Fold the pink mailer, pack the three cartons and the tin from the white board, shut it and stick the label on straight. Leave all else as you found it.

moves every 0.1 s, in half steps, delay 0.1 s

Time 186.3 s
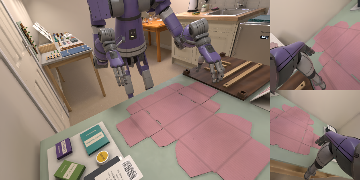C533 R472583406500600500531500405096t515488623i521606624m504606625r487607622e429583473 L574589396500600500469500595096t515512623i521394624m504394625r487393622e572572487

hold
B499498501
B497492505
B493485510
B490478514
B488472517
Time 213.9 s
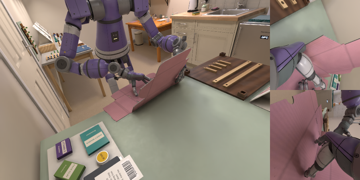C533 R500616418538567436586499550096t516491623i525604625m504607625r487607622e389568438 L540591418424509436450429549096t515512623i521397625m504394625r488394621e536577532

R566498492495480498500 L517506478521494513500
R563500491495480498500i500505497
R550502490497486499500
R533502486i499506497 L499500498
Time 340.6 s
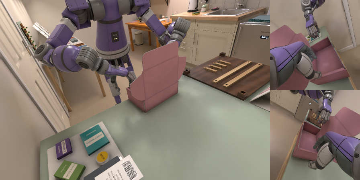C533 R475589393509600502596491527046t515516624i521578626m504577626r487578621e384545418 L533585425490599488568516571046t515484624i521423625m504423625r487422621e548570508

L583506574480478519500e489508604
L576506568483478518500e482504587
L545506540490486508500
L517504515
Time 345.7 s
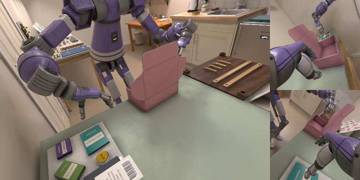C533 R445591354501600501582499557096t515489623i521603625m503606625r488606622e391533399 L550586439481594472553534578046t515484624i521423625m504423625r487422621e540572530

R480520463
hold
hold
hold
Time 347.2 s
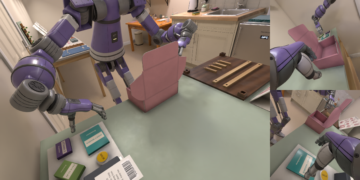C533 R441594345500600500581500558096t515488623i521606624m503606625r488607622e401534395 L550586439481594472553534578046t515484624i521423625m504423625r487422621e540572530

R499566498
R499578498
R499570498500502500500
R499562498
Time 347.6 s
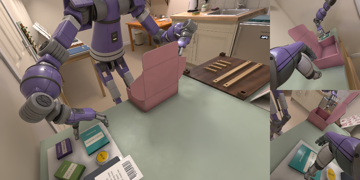C533 R440607344500600500582500558096t515488623i521606624m503606625r488607622e408538395 L550586439481594472553534578046t515484624i521423625m504423625r487422621e540572530

R500540500e586490488
R501516502e555488492
R500504500e523494497
Re506498500
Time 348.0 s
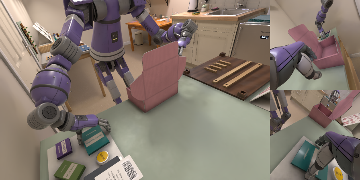C533 R440614345500600500582500557096t515488623i521606624m503606625r488607622e423537393 L550586439481594472553534578046t515484624i521423625m504423625r487422621e540572530

hold
hold
hold
hold
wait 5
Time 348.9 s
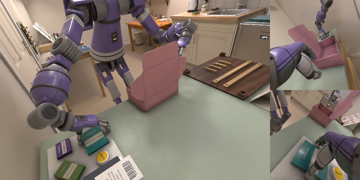C533 R440614344500600500582500557096t515488623i521606624m503606625r488607622e423537393 L550586439481594472553534578046t515484624i521423625m504423625r487422621e540572530

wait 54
R503502501e513496499 L501500502
R510502502500498500500e528490499 L505500507 B500498498
R515500505e532490498 L509500511500498500500 B500496496
R515500505500498500500e522496500 L512500512 B500495495
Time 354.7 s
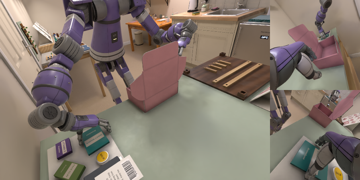C533 R441614345500600500582500558096t515488623i521606624m503606625r488607622e426536392 L550586440481594472553534578046t515484624i521423625m504423625r487422621e540572530

R512500502e511500500 L508500508 B501496496
Re504502500
hold
L501500502
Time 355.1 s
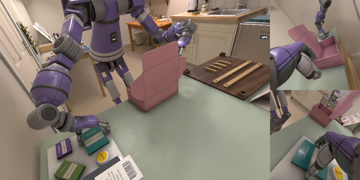C533 R440614344500600500582500557096t515488623i521606624m503606625r488607622e426535392 L550586439481594472553534578046t515484624i521423625m504423625r487422621e539571529

hold
hold
hold
hold
hold
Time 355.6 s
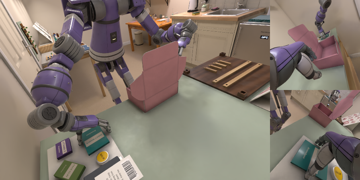C533 R440614344500600500582500557096t515488623i521606624m503606625r488607622e427535392 L550586439481594472553534578046t515484624i521423625m504423625r487422621e539571529

hold
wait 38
R497506499
R494510500e441524509
Re447520509
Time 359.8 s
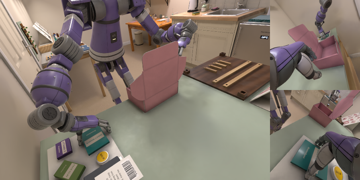C533 R440615344500600500582500557096t515488623i521606624m503606625r488607622e425536392 L550586439481594472553534578046t515484624i521423625m504423625r487422621e539571529

hold
Rm501499501
hold
hold
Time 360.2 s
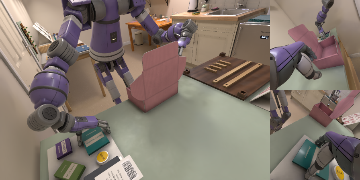C533 R440615344500600500582500557096t515488623i521606624m504606625r488607622e419539393 L550586439481594472553534578046t515484624i521423625m504423625r487422621e539571529

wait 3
Rt500509501i500493501m500496500r500496500
Rt500514502i500487501m500491500r500491500
Rt500511502i500489501m500499500
Rt500510503i500497502m500497501
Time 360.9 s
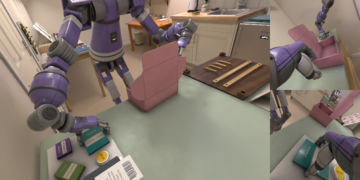C533 R440615344500600500582500557092t515495624i521598625m504606625r488603622e419539393 L550586439481594472553534578046t515484624i521423625m504423625r487422621e539571529

Rt501522503i499491503m500494501
Rt501533501i499483503m500489501r500495501
Rt501531500i499481502m500488501
Rt501529500
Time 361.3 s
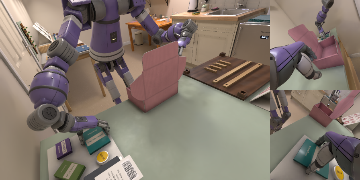C533 R440615344500600500582500557088t515499626i521599626m504606625r488599622e419539393 L550586439481594472553534578046t515484624i521423625m504423625r487422621e539571529

Ri499480502
hold
hold
R498474496
R498442496
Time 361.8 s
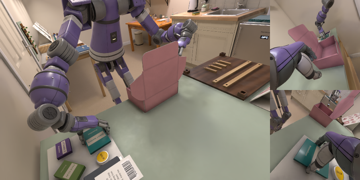C533 R440615344500600500582500558086t515500626i521599626m504604626r487599622e419539393 L550586439481594472553534578046t515484624i521423625m504423625r487422621e539571529

R496410500m500497501r500494501
R502398506
R515412526
R530436551e425476518
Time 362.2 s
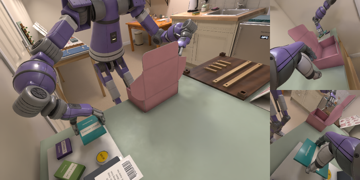C533 R440597344500600499582501557084t516500626i520599626m504600627r487599622e401536394 L550586439481594472553534578046t515484624i521423625m504423625r487422621e539571529

R543468582e426482524
R556488604e435488527
R568500613t499528500i500480503m500497500r501495500e453494522
R576500611
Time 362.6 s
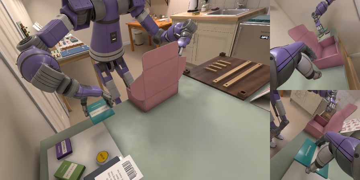C533 R450591362499600499582501557084t516500626i520599626m504600627r487599622e386532399 L550586439481594472553534578046t515484624i521423625m504423625r487422621e539571529

R581500603
R585500595i500480502r501493501
R591502590
R593500583502502499500
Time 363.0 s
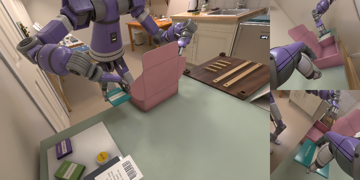C533 R466591383499600499582501557084t515500626i521598626m504600626r488598622e384533400 L550586439481594472553534578046t515484624i521423625m504423625r487422621e539571529

R596500580
R596500575e563534489
R596500564e572532490
R600500554
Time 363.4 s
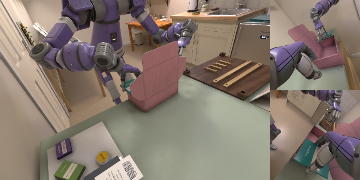C533 R486591399499600500583501556084t515500626i521598626m504599626r488598622e395541399 L550586439481594472553534578046t515484624i521423625m504423625r487422621e539571529

R600502543
R595506536
R570530527
R538556514
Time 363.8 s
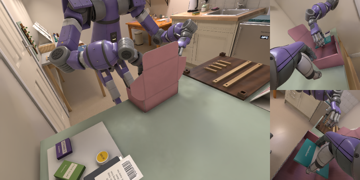C533 R507592408499600500582501557084t515500626i521598626m504599626r488598622e414548398 L550586439481594472553534578046t515484624i521423625m504423625r487422621e539571529

R513576505
R502582504
R499576503499500498500
R498562501
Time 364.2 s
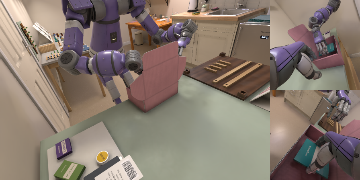C533 R510608410499600500583500557084t515500626i521598626m504599626r488598622e419554402 L550586439481594472553534578046t515484624i521423625m504423625r487422621e539571529

R500546500
R498536501
R500520500
hold
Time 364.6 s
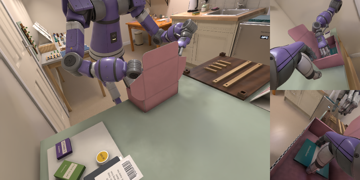C533 R510617410500600500582500557084t515500626i521598626m504599626r488598622e420558405 L550586439481594472553534578046t515484624i521423625m504423625r487422621e539571529

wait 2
Rt500514501i500491501m500499500r500497500
Rt500501500i500499500m500500501r500500501
Rt500499500i500501500m500501500r500501500
Rt500499500m500502500r500502500
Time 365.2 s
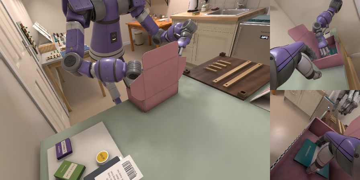C533 R510617410501600500583499557085t515498625i521599626m504599626r488599622e420558405 L550586439481594472553534578046t515484624i521423625m504423625r487422621e539571529

Rt500499500i500501500m500503500r500502500
Rt500499500i500502499m500504500r500503500
Rt500498499i500503499m500506500r500504500
Rt500498500m500507501
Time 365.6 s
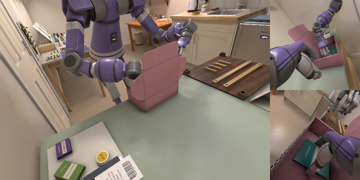C533 R510617410501600500583499556090t515495625i521601626m504600626r488602622e419558405 L550586439481594472553534578046t515484624i521423625m504423625r487422621e539571529

Rm500507500
hold
hold
Rt500501500
hold
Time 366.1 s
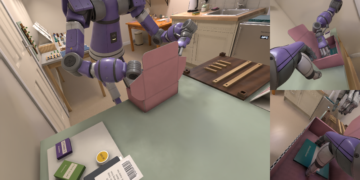C533 R510617410501600500583499556096t515494625i521603625m504606626r488604622e419558405 L550586439481594472553534578046t515484624i521423625m504423625r487422621e539571529

hold
hold
hold
Rm499501500
hold
hold
Rm500500501
hold
hold
hold
hold
Rm499500500
hold
hold
Rm500499500
hold
hold
hold
hold
hold
hold
hold
Rm500498500
hold
hold
Rm500498501
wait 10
Rm500497500
Rm500497501
hold
R497498499
R497490499
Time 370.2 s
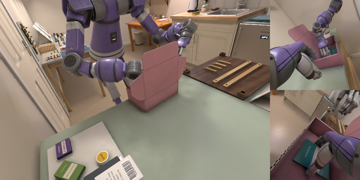C533 R510617410501600500582499557095t514494625i521603625m504605626r488604622e420558405 L550586439481594472553534578046t515484624i521423625m504423625r487422621e539571529

R497466499
R498436501t500497499i500501500m500501499r500502500e492472480
R497412503t500496499m500503499
R496398506t501495499i500502500m500504499
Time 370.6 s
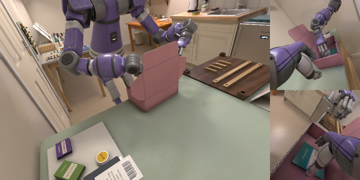C533 R509607410500600500583500556095t514493624i521604625m504603627r488606622e418555403 L550586439481594472553534578046t515484624i521423625m504423625r487422621e539571529

R480412498502508499500m500503499
R449440482500524500500t501498499
R422470467501538502500
R407488458503544501500t500499500
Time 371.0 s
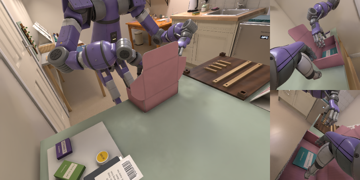C533 R502592408500600499589500547096t516489623i521604625m504606625r488606622e411548399 L550586439480594472553534578046t515484624i521423625m504423625r487422621e539571529

R409498453502548499500
R418500449500552500500
R435500447500550500500
R445500445500548500500
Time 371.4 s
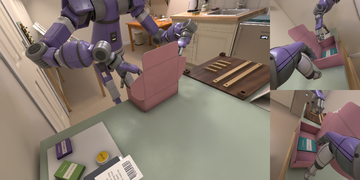C533 R484590398500600500599500512096t515488623i521604625m504606625r488606622e389540401 L550586439481594472553534578046t515484624i521423625m504423625r487422621e539571529

R448502443501550502500
R451500444501550502500
R448502443500550500500
R448500443498550501500
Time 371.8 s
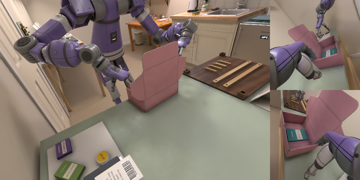C533 R473590386500600501597500476096t515488623i521604625m504606625r488606622e378533404 L550586439481594472553534578046t515484624i521423625m504423625r487422621e539571529

R448500443498550501500
R450500443500552500500
R451500438500552500500
R451502434500550500500
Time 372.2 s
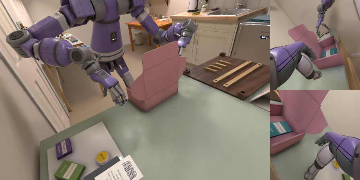C533 R463591374501600500582500443096t515488623i521604625m504606625r488606622e372526407 L550586439481594472553534578046t515484624i521423625m504423625r487422621e539571529

R452502427500550500500
R453502418501552502500e502494495
R454500411499552503500e508508494
R454498409498550501500
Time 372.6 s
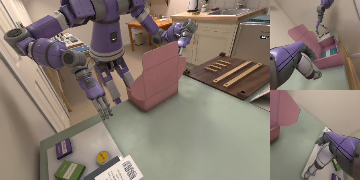C533 R453591358500600501555501417096t515488623i521604625m504606625r488606622e371524407 L550586439481594472553534578046t515484624i521423625m504423625r487422621e539571529

R454500411498548501500
R456500408498550501500
R456502408500550500500
R456502410500550500500
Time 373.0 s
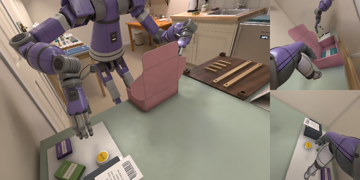C533 R443591338500600500522500402096t515488623i521604625m504606625r488606622e375529405 L550586439481594472553534578046t515484624i521423625m504423625r487422621e539571529

R455502406498552501500
R455500406498552501500
R459508415498546501500
R467520431499538503500
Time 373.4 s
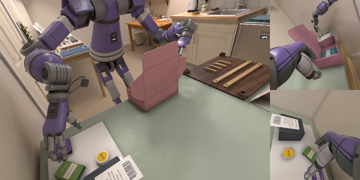C533 R433591319501600501485501401096t515488623i521604625m504606625r488606622e385536401 L550586439481594472553534578046t515484624i521423625m504423625r487422621e539571529

R478524453499526503500
R492514480
hold
R501500502498500501500
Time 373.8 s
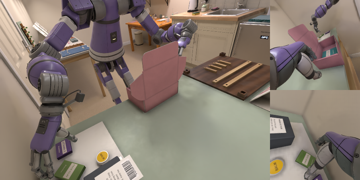C533 R429594311500600501470501405096t515488623i521604625m504606625r488606622e395540398 L550586439481594472553534578046t515484624i521423625m504423625r487422621e539571529

hold
hold
R500516500t500509501i500496500m500494500r500495500
R498530501i500496500m500489500r500489500
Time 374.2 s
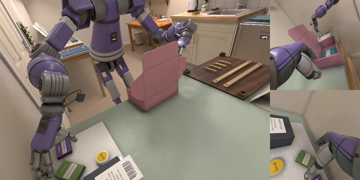C533 R430594311500600500470500405096t515488623i521604625m504606625r488606622e395540398 L550586439481594472553534578046t515484624i521423625m504423625r487422621e539571529

R498540501t500508501i500497500m500490500
R499536498t499504500m500495500r500497499
R500538500i500503498m500498500r500498500e509508501
R500538500500498500500i500505498r500499500
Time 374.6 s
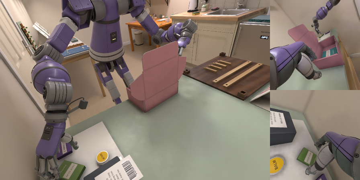C533 R429602311500600500470500405082t515498624i521595627m504596625r488597622e397542399 L550586439481594472553534578046t515484624i521423625m504423625r487422621e539571529

R500538500t500505501m500498500
R500540500t501500500i500507498m500499500
R500544500t500499500i500504498
R500544500m500501500
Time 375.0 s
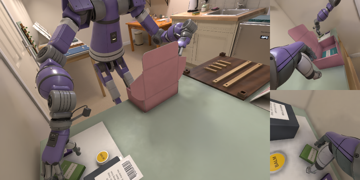C533 R429611311500600500471500404080t515501625i521597627m504594625r488595622e399544399 L550586439481594472553534578046t515484624i521423625m504423625r487422621e539571529

R498526501
R500510500
hold
Rt500502500i500507498m500499500
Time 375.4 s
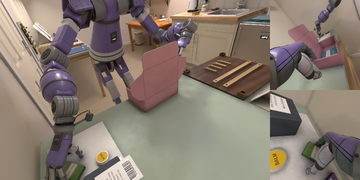C533 R429615311500600500471500404081t515499624i521596627m504594625r488595622e402547400 L550586439481594472553534578046t515484624i521423625m504423625r487422621e539571529

Rt500509501i500503499m500497500r500498500
Rt501519500i500497500m500494500
Rt501530498i500488502m500490500
Rt502532497i500487502m500490500r500498500
Rt502527495i500487499m500489499r500495500
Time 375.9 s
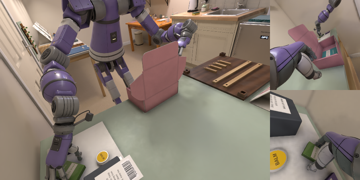C533 R429615311500600500471500404061t515514625i520590628m504589625r488594622e402547400 L550586440481594472553534578046t515484624i521423625m504423625r487422621e539571529

Rt502523494i500485497m500487499r500490500
Ri500483496m500485498r500490500
Rt500522493i500483497m500483498r500492500
Rt500524493m501483498r500497500
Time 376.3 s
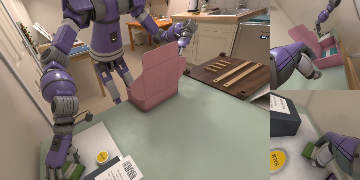C533 R429615311500600499471499404049t517522624i520586627m504586625r488586622e402547400 L550586439481594472553534578046t515484624i521423625m504423625r487422621e539571529

R501498502m501485498r500497500
R501472502t500526492i500486499
R500438500
R500408500
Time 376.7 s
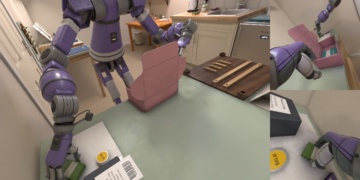C533 R429613311500600500471500404049t517520624i521584626m504584625r488584622e401546400 L550586439481594472553534578046t515484624i521423625m504423625r487422621e539571529

R502396504500498500500
R511414521500488500500
R523442545500476500500e443466508
R535470570502462499500
